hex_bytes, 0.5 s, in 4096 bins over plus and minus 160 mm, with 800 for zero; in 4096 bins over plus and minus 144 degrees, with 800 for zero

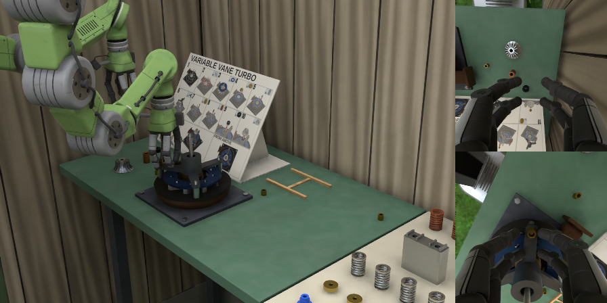R -180 674 1514, 0 100 0, 25 0 97, 27, tips 19 -25 148, 18 18 146, -18 18 147, -18 -17 146. L -325 588 1765, 0 100 0, -64 0 77, 29, tips 19 23 147, 18 -22 147, -18 -23 146, -18 23 147. Base. Camera 773, -1 40 92, 100 3 0

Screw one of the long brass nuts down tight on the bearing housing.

80B8057FF800800800D6C7FE8917E180080080080080080080080080080280D8027FE801800C598008008008008008008008008008008008008027FF801
